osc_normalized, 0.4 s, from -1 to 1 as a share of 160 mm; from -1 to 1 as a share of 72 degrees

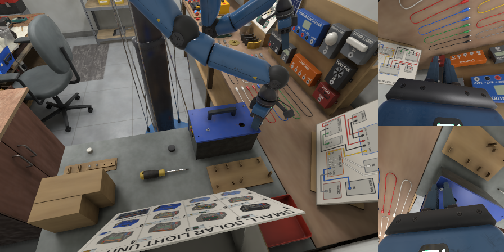R 572 97 157, 0 0 -100, 25 -97 0, 15. L 395 434 316, 31 21 -93, -57 82 0, 16. Base. Camera 811 -401 726, -53 37 -76, 58 81 -1

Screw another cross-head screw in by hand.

[-0.001, 0.002, -0.005, 0.000, 0.000, 0.019, 0.99, 0.000, 0.000, 0.000, 0.000, 0.000, 0.000, 0.67, 0.000, 0.000, 0.000]
